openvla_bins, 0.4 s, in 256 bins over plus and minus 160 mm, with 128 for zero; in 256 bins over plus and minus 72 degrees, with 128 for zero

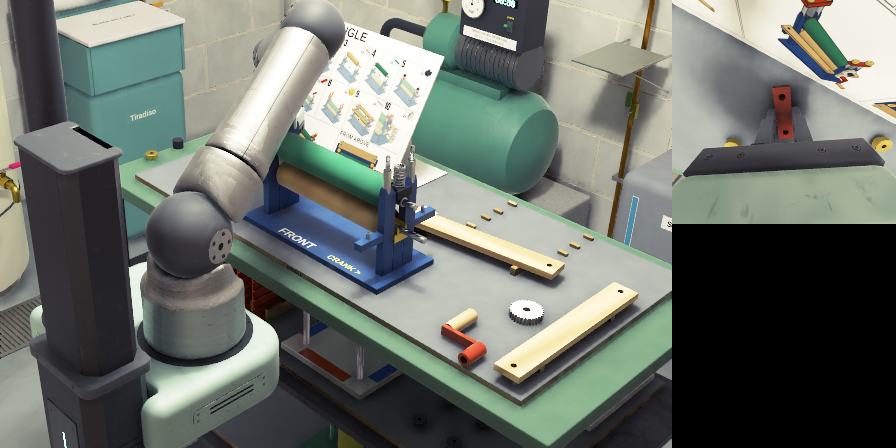R -122 -119 1975, -2 87 50, 97 14 -20, 22. Base. Camera 904, 2 -87 -50

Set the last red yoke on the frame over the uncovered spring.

144 103 107 128 131 130 0 128 128 128
